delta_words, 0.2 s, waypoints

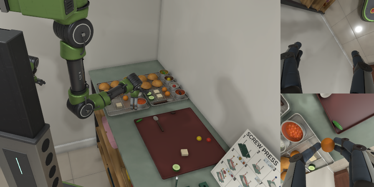R -6 1057 1306, 0 100 0, -9 0 -100, 32, tips 0 -25 146, 12 25 146, -12 23 147. L -658 1076 1460, 3 93 37, -35 36 -87, 126, tips 0 75 145, 12 -74 147, -12 -74 147. Base. Camera 2002, 2 59 80, 100 -3 0

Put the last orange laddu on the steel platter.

R left 23 down 10 away 61 cw 3 close 15t500503499i500499500m500497500 L right 0 B500500500
